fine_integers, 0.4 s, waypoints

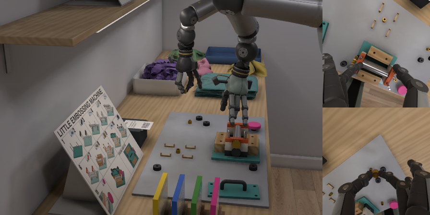R 624 -280 144, 1 -1 -100, -49 -87 0, 10, tips 0 -16 144, 23 79 144, 0 12 146, -23 78 145. L 421 26 167, 22 1 -97, 41 -91 9, 71, tips 0 50 145, 23 -100 131, 0 -39 147, -23 -102 129. Base. Camera 337 1568 765, 19 -92 -35, -98 -21 -1
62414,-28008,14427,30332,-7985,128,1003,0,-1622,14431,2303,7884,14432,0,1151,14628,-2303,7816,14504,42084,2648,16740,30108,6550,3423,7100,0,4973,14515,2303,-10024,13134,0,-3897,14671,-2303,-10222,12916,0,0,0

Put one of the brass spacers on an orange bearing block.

56349,-21990,16260,31184,-3821,-59,0,0,-901,14198,2303,7849,14448,0,-31,14161,-2303,7782,14519,51695,4757,15770,29162,10358,1964,4456,0,3695,14520,2303,-10218,12982,0,-2523,14681,-2303,-10181,12947,57,76,5
